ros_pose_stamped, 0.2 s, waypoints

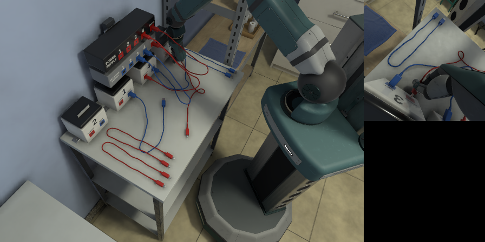R 326 -530 35, 37 -50 -79, -47 63 -62, 0, tips 44 52 114, 21 47 120, 5 40 64. Base. Camera 575 335 841, -20 -53 -82, -96 29 5
pose: {position: {x: 0.3258, y: -0.5305, z: 0.0350}, orientation: {x: -0.296, y: 0.897, z: -0.311, w: 0.101}}
gripper: {position: 0.0000}
thumb: {thumb_x: 0.0444, thumb_y: 0.0524, thumb_z: 0.1140}
index: {index_x: 0.0207, index_y: 0.0466, index_z: 0.1201}
middle: {middle_x: 0.0054, middle_y: 0.0402, middle_z: 0.0640}
base: {forward: 0.0000, left: 0.0000, turn_left: 0.000}

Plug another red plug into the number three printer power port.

pose: {position: {x: 0.3303, y: -0.5348, z: 0.0348}, orientation: {x: -0.297, y: 0.898, z: -0.309, w: 0.100}}
thumb: {thumb_x: 0.0283, thumb_y: 0.0529, thumb_z: 0.1170}
index: {index_x: 0.0209, index_y: 0.0446, index_z: 0.1189}
middle: {middle_x: 0.0055, middle_y: 0.0403, middle_z: 0.0640}
